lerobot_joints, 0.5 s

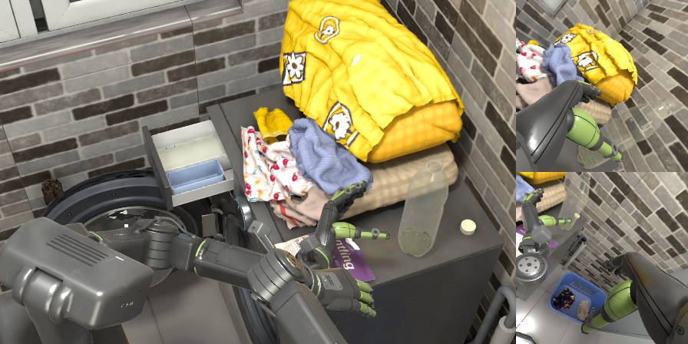R joints 116 19 -94 114 -103 88 -85, 426 5 264, 0 0 -100, 100 0 0, 96, tips 15 -12 123, 21 106 124, 4 106 125, -13 107 122, -28 104 102. L joints 37 26 -52 94 135 79 -12, 638 214 164, 99 -12 -2, -12 -99 -5, 96, tips 15 12 123, 21 -106 124, 4 -107 125, -13 -107 122, -28 -104 102. Torso joints 437. Camera 35 -578 1483, 26 57 -78, 91 -41 0
{"right_j1.pos": 115.9, "right_j2.pos": 18.9, "right_j3.pos": -93.6, "right_j4.pos": 113.8, "right_j5.pos": -102.6, "right_j6.pos": 87.8, "right_j7.pos": -84.5, "right_grip.pos": 100, "right_thumb_x.pos": 14.9, "right_thumb_y.pos": -12.0, "right_thumb_z.pos": 123.1, "right_index_x.pos": 21.1, "right_index_y.pos": 105.6, "right_index_z.pos": 124.2, "right_middle_x.pos": 3.9, "right_middle_y.pos": 106.3, "right_middle_z.pos": 125.3, "right_ring_x.pos": -12.6, "right_ring_y.pos": 106.7, "right_ring_z.pos": 121.6, "right_little_x.pos": -28.2, "right_little_y.pos": 104.3, "right_little_z.pos": 102.2, "left_j1.pos": 37.4, "left_j2.pos": 25.9, "left_j3.pos": -52.3, "left_j4.pos": 94.4, "left_j5.pos": 135.5, "left_j6.pos": 79.0, "left_j7.pos": -11.8, "left_grip.pos": 100, "left_thumb_x.pos": 15.2, "left_thumb_y.pos": 12.2, "left_thumb_z.pos": 123.0, "left_index_x.pos": 20.9, "left_index_y.pos": -105.8, "left_index_z.pos": 123.9, "left_middle_x.pos": 3.5, "left_middle_y.pos": -106.8, "left_middle_z.pos": 124.8, "left_ring_x.pos": -13.0, "left_ring_y.pos": -106.7, "left_ring_z.pos": 121.6, "left_little_x.pos": -28.3, "left_little_y.pos": -104.4, "left_little_z.pos": 102.2, "t1.pos": 436.7}

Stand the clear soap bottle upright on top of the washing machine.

{"right_j1.pos": 115.9, "right_j2.pos": 18.9, "right_j3.pos": -93.6, "right_j4.pos": 113.7, "right_j5.pos": -102.6, "right_j6.pos": 87.8, "right_j7.pos": -84.6, "right_grip.pos": 100, "right_thumb_x.pos": 14.9, "right_thumb_y.pos": -12.0, "right_thumb_z.pos": 123.1, "right_index_x.pos": 21.1, "right_index_y.pos": 105.6, "right_index_z.pos": 124.3, "right_middle_x.pos": 3.9, "right_middle_y.pos": 106.3, "right_middle_z.pos": 125.3, "right_ring_x.pos": -12.6, "right_ring_y.pos": 106.7, "right_ring_z.pos": 121.6, "right_little_x.pos": -28.2, "right_little_y.pos": 104.3, "right_little_z.pos": 102.2, "left_j1.pos": 35.3, "left_j2.pos": 29.4, "left_j3.pos": -51.2, "left_j4.pos": 103.2, "left_j5.pos": 136.2, "left_j6.pos": 82.8, "left_j7.pos": -14.8, "left_grip.pos": 100, "left_thumb_x.pos": 15.2, "left_thumb_y.pos": 12.2, "left_thumb_z.pos": 122.7, "left_index_x.pos": 20.8, "left_index_y.pos": -105.8, "left_index_z.pos": 123.9, "left_middle_x.pos": 3.6, "left_middle_y.pos": -106.8, "left_middle_z.pos": 124.7, "left_ring_x.pos": -13.0, "left_ring_y.pos": -106.7, "left_ring_z.pos": 121.7, "left_little_x.pos": -28.3, "left_little_y.pos": -104.2, "left_little_z.pos": 102.5, "t1.pos": 436.5}
